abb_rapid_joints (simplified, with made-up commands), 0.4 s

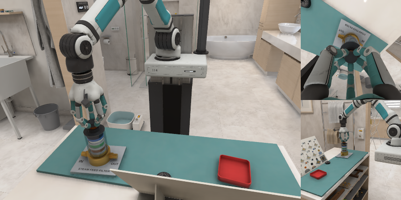R joints 17 36 87 0 57 97, 634 -179 195, 0 -1 -100, -41 -91 1, 30, tips 0 -23 146, 22 -6 146, 13 19 146, -14 18 146, -22 -8 146. Torso joints 753. Base. Camera 1131 152 553, -86 -21 -46, -22 98 -4
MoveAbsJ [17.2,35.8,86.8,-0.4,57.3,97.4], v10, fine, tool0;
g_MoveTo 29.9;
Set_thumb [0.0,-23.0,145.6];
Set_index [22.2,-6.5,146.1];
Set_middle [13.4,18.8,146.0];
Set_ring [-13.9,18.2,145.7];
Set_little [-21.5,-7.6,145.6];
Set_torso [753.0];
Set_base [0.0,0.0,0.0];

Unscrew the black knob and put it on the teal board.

MoveAbsJ [17.3,35.7,86.9,0.0,57.3,48.5], v10, fine, tool0;
g_MoveTo 14.9;
Set_thumb [0.0,-10.9,139.1];
Set_index [2.9,-1.3,135.4];
Set_middle [2.3,2.7,135.5];
Set_ring [-2.3,2.8,135.2];
Set_little [-3.6,-1.0,135.2];
